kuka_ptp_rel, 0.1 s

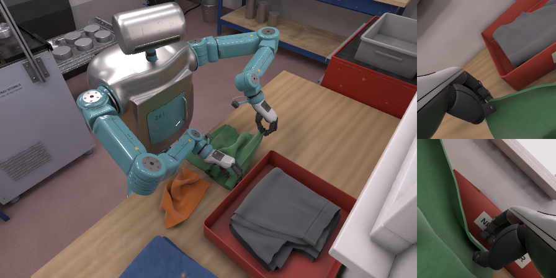R joints 95 12 -117 119 5 -93 115, 502 12 29, 49 8 -87, 86 13 49, 27, tips 15 26 124, 21 68 125, 4 69 125. L joints 112 56 -100 133 56 -85 92, 485 213 118, 0 -1 -100, -98 -20 0, 0, tips 17 -44 122, 21 -58 125, 4 -56 124. Torso joints 211. Base. Camera 806 -478 867, -45 50 -74, 74 67 0

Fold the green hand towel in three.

R: PTP_REL {A1 0.07, A2 0.34, A3 0.37, A4 0.26, A5 0.70, A6 0.36, A7 -0.22}
R: GRIP(23.0)
R: SET_thumb({thumb_x 0.0, thumb_y 3.0, thumb_z -1.0})
R: SET_index({index_x 0.0, index_y -1.6, index_z 0.0})
R: SET_middle({middle_x 0.0, middle_y 1.0, middle_z 0.0})
